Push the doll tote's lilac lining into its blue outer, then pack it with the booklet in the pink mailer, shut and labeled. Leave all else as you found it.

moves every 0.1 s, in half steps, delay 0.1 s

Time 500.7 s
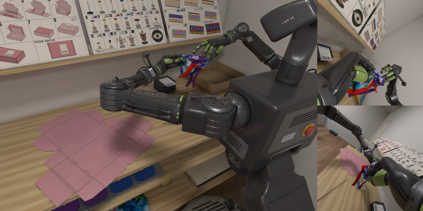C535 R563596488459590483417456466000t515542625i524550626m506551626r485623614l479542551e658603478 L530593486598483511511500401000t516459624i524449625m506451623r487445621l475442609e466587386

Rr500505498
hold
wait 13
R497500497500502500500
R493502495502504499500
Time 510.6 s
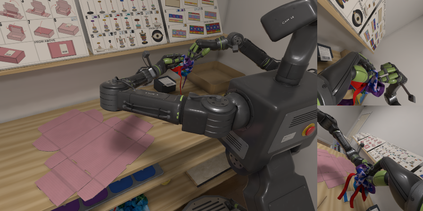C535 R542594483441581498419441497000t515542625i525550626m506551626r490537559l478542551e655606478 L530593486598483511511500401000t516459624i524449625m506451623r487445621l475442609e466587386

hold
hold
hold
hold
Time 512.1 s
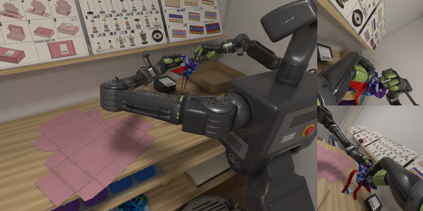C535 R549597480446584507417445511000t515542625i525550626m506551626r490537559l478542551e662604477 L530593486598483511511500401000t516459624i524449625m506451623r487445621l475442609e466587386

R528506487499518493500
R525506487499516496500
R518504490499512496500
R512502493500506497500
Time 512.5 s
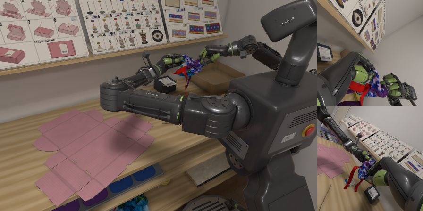C535 R555599478451586513417449523000t515542625i525550626m506551626r490537559l478542551e667603476 L530593486598483511511500401000t516459624i524449625m506451623r487445621l475442609e466587386

R506500495
R503500497500502500500
hold
hold
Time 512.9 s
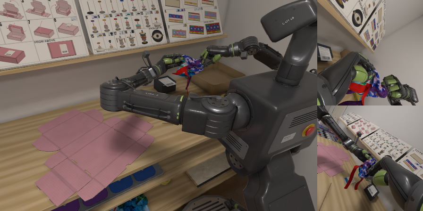C535 R556599477451586514417449524000t515542625i525550626m506551626r490537559l478542551e667603476 L530593486598483511511500401000t516459624i524449625m506451623r487445621l475442609e466587386

hold
hold
hold
Lr501505497l502505498
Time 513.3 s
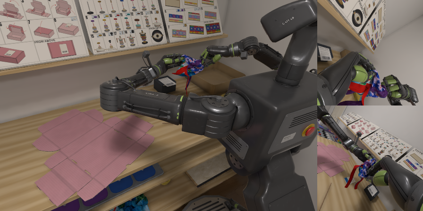C535 R556599477451586514417450524000t515542625i525550626m506551626r490537559l478542551e667603476 L530593486598483511511500401000t516459624i524449625m506451623r487445621l475442609e466587386

Lr502516491l506513494
Lr502515491l506513494
Lr503514490l506512493
Lr504513489l509510491
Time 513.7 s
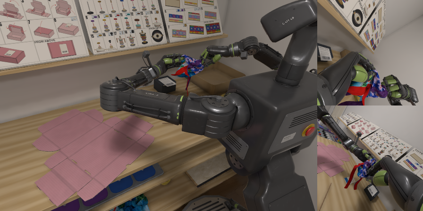C535 R556599477451586514417450524000t515542625i525550626m506551626r490537559l478542551e667603476 L530593486598483511511500401000t516459624i524449625m506451623r490461612l476460602e466587386

Lr503512488l508510491
Lr501511487l507508491
Lr500507490l505504493
Lr500504491l505502494
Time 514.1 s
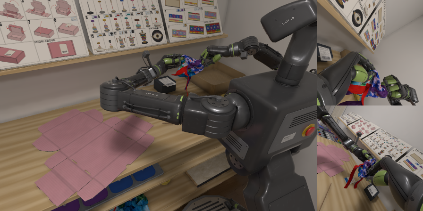C535 R556599477451586514417450524000t515542625i525550626m506551626r490537559l478542551e667603476 L530593486598483511511500401000t516459624i524449625m506451623r492474598l482470591e466587386

Lr500502493l505501495
Lr500501493l505500495
Lr500501494l504500495
Lr500500494l504500495
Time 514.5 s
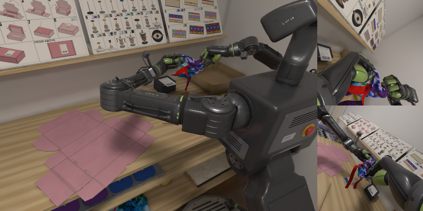C535 R556599477451586514417450524000t515542625i525550626m506551626r490537559l478542551e667603476 L530593486598483511511500401000t516459624i524449625m506451623r493477590l483472585e466587386

Lr499500494l504500495
R502500499 L502500499r499500495l504500495
R502510499e498510501 L502510499r499499495l504499495e501514502
R502526499e498526501 L502526499r499499495l504499495e501530502
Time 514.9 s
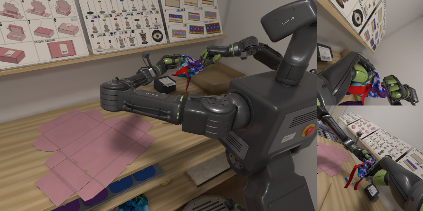C535 R556600477451586514417449524000t515542625i525550626m506551626r490537559l478542551e667604476 L530594486598483511511501401000t516459624i524449625m506451623r493477582l482473579e466588386

R500540497e497542500 L502540499r499498495l504499495e500542500
R500546497e499546498 L502546499r499498496l504499494e501546502
R502552499e500550497 L500554497r499498496l504499494e501550502
R502548499e502548499 L500548497r499498496l503499494e501546502
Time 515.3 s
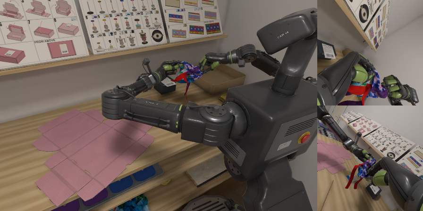C535 R556609477451586514417450524000t515542625i525550626m506551626r490537559l478542551e667611475 L530604486598483511511500401000t516459624i524449625m506451623r493476576l482472573e466595386

R502540499e500542500 L502538499r499498496l503499495e500542500
R503538497e498540501 L503536497r499498496l502499495e501542502
R502540499e498542501 L503540497r499497496l502498495e500542500
R502542499e498544501 L502540499r499497496l502498495e500544500
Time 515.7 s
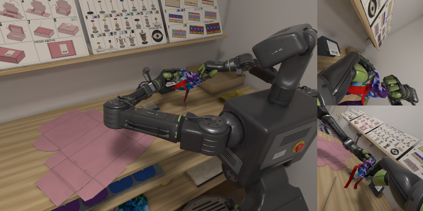C535 R556619477451586514417450524000t515542625i525550626m506551626r490537559l478542551e668621475 L530613486598483511511500401000t516459624i524449625m506451623r492474571l482471567e466606386

R502538499e497542503 L502538499r499497496l502498496e500542500
R502524499e495532504 L502526499r499497496l501498496e500532500
R502508499e494516502 Lr499497496l501498496e502516499
Lr499497496l501498496
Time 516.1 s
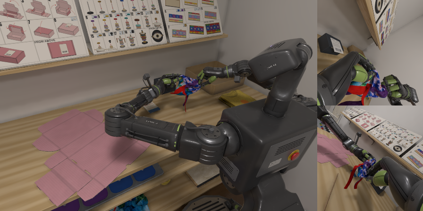C535 R556627477452586514417450524000t515542625i525550626m506551626r490537559l478542551e667630476 L530621486598483511511500401000t516459624i524449625m506451623r492470566l481468561e466614386

R500498497 Lr499497497l500497496
Lr499496497l500497497
Lr499496497l500497497
Lr499496497l500497497
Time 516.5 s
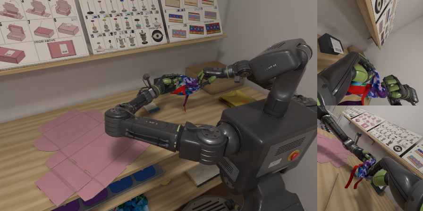C535 R556626477451586514417450524000t515542625i525550626m506551626r490537559l478542551e667630476 L530621486598483511511500401000t516459624i524449625m506451623r491464559l480463555e466615386

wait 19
R502498499
hold
hold
hold
hold
hold
hold
hold
hold
hold
hold
hold
hold
hold
hold
hold
hold
R502500499 L500500500
R500506503 L498504504500500503500
R498516510 L496512508500500506500
R496530517500502497500 L494520515499500511500
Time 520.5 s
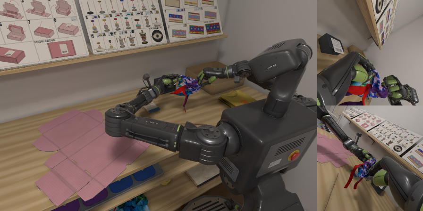C535 R556628478451586514417449524000t515542625i525550626m506551626r490537559l478542551e667632475 L530622487598484511511500401000t516459624i524449625m506451623r491463559l479462554e467614387

R492540522 L492530522499500517500
R491546526499502498500 L491534526497500518500
R492550528 L490536529497500518500
R492550528500502500500 L489538530498500520500
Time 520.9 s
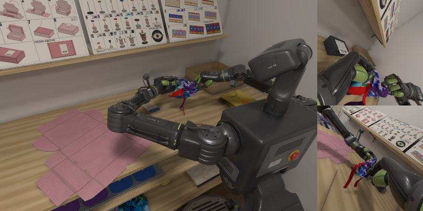C535 R554637483453587514417451525000t515542625i525550626m506551626r490537559l478542551e667636474 L528630492599496511511500401000t516459624i524449625m506451623r491463559l479462554e469613393

R491550526500502497500 L489538530498498520500
R489550527500502497500 L490536529498498520500
R490550529 L490536529498500520500
R492550528500504500500 L489538527498500520500
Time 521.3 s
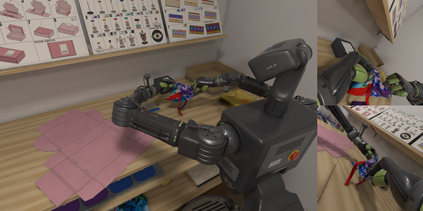C535 R552647489455588514416452526000t515542625i525550626m506551626r490537559l478542551e666640473 L526638498599509511511500401000t516459624i524449625m506451623r491463559l479462554e472612398

R492548525499504498500 L491538526498500520500
R497542518500502497500 L494534521497500518500
R502538512500502497500 L500528513499500517500
R508530501500502497500 L504524502500500516500
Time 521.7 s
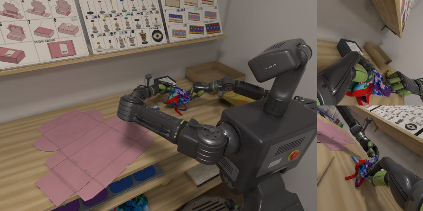C535 R550660495456589515416454528000t515542625i525550626m506551626r490537559l478542551e665645471 L523648505596525510510500401000t516459624i524449625m506451623r491463559l479462554e476612405

R511524491497502497500 L508522494499502514500
R514522488499504496500 L511520491499502514500
R514522488 L511520491499502514500
R514522488500502497500 L511518491499504511500
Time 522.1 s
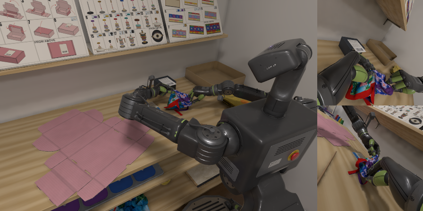C535 R553666494459590515415456530000t515542625i525550626m506551626r490537559l478542551e667647469 L525654504593535508509500400000t516459624i524449625m506451623r491463559l479462554e477611405

R514522488497502497500 L511518491499504511500
R514520488497502497500 L511518491500502513500
R512518490499502496500 L511516491499502511500
R509514492 L506512492499502508500
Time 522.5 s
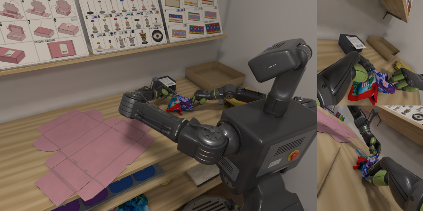C535 R555670492461591514415458531000t515542625i525550626m506551626r490537559l478542551e669649468 L527658502590543506507500400000t516459624i524449625m506451623r491463559l479462554e477610406

R508508494 L503508495500502506500
R505504496 L502502496500500503500
L502498499
hold
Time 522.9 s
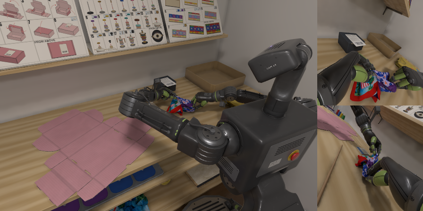C535 R557673491462591515414459532000t515542625i525550626m506551626r490537559l478542551e671650467 L528661501588547505506500400000t516459624i524449625m506451623r491463559l479462554e477609406

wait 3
L499496498
L497496497
hold
hold
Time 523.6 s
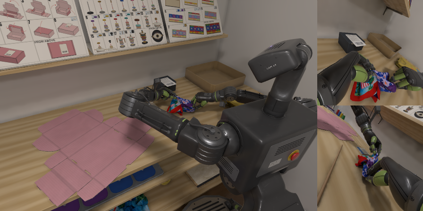C535 R557673491462591514414459532000t515542625i525550626m506551626r490537559l478542551e671650467 L527661501588547505506500400000t516459624i524449625m506451623r491463559l479462554e477609406

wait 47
R503498497499500498500 L502500499500500503500
R503500497 L503502497
R505502496500500497500 L506504498501502504500
R507504496499500496500 L505510496500502506500
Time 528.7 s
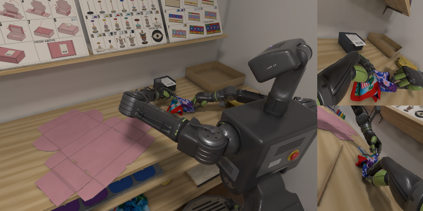C535 R557673491463592514414460532000t515542625i525550626m506551626r490537559l478542551e671649467 L528661501588548505506500400000t516459624i524449625m506451623r491463559l479462554e477609406

R509504495 L507512496500502506500
R509504495497500497500 L507512496501502507500
R509504495499500496500 L509512495499502508500
R509504495499500496500 L507510496499502508500
